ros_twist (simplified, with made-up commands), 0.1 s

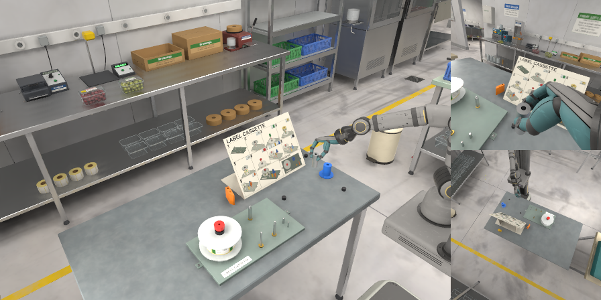R 465 283 278, 0 55 -84, 100 4 3, 15, tips 12 24 104, 18 51 105, 3 53 105. Base. Camera -232 1213 1062, 68 -48 -55, -59 -80 -4

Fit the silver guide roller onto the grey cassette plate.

twist: {linear: {x: -0.011, y: 0.248, z: 0.000}, angular: {x: 0.02, y: 0.03, z: 0.14}}
gripper: {position: 0.001}
thumb: {thumb_x: 0.000, thumb_y: 0.000, thumb_z: 0.000}
index: {index_x: 0.000, index_y: 0.000, index_z: 0.000}
middle: {middle_x: 0.000, middle_y: 0.000, middle_z: 0.000}
cmd_vel: {linear: {x: 0.000, y: 0.000}, angular: {z: 0.00}}
